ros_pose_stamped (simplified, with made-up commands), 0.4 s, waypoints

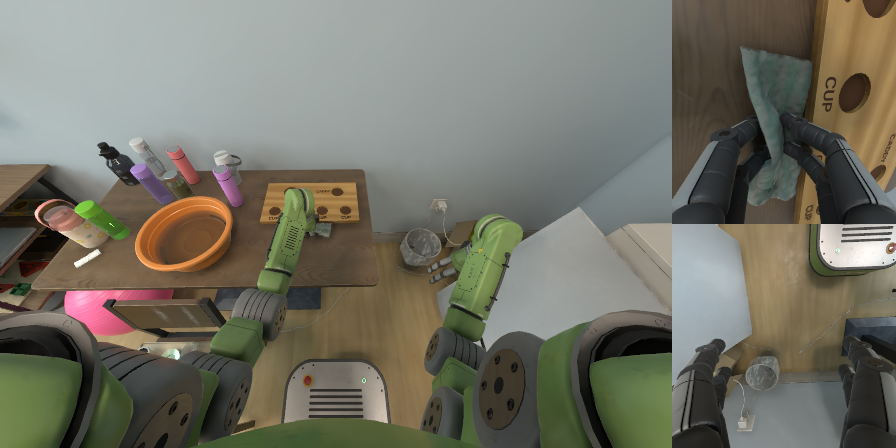R 414 -392 786, 0 0 -100, 1 100 0, 126, tips 18 -74 147, 18 74 147, -18 74 147, -18 -74 147. L 623 106 767, 32 0 -95, 95 3 32, 0, tips 19 2 146, 18 -12 146, -18 -8 147, -18 6 147. Base. Head 0 53. Camera 108 -1 1486, 60 0 -80, 0 -100 0
right_pose: {position: {x: 0.4135, y: -0.3924, z: 0.7860}, orientation: {x: -0.004, y: -1.000, z: 0.001, w: 0.001}}
right_gripper: {position: 0.1261}
right_thumb: {thumb_x: 0.0184, thumb_y: -0.0738, thumb_z: 0.1467}
right_index: {index_x: 0.0184, index_y: 0.0736, index_z: 0.1467}
right_middle: {middle_x: -0.0184, middle_y: 0.0736, middle_z: 0.1467}
right_ring: {ring_x: -0.0184, ring_y: -0.0736, ring_z: 0.1467}
left_pose: {position: {x: 0.6228, y: 0.1062, z: 0.7667}, orientation: {x: 0.689, y: 0.707, z: 0.115, w: 0.114}}
left_gripper: {position: 0.0000}
left_thumb: {thumb_x: 0.0195, thumb_y: 0.0021, thumb_z: 0.1461}
left_index: {index_x: 0.0184, index_y: -0.0122, index_z: 0.1460}
left_middle: {middle_x: -0.0184, middle_y: -0.0079, middle_z: 0.1466}
left_ring: {ring_x: -0.0184, ring_y: 0.0061, ring_z: 0.1465}
base: {forward: 0.0000, left: 0.0000, turn_left: 0.000}
head: {pan: 0.000, tilt: 0.929}

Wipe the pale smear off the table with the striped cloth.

right_pose: {position: {x: 0.4127, y: -0.3922, z: 0.7865}, orientation: {x: -0.004, y: -1.000, z: 0.001, w: 0.000}}
left_pose: {position: {x: 0.6056, y: 0.1063, z: 0.7896}, orientation: {x: 0.696, y: 0.715, z: 0.047, w: 0.051}}
left_thumb: {thumb_x: 0.0184, thumb_y: -0.0233, thumb_z: 0.1295}
left_index: {index_x: 0.0184, index_y: 0.0241, index_z: 0.1235}
left_middle: {middle_x: -0.0184, middle_y: 0.0295, middle_z: 0.1211}
left_ring: {ring_x: -0.0184, ring_y: -0.0300, ring_z: 0.1212}
base: {forward: 0.0001, left: 0.0000, turn_left: 0.000}
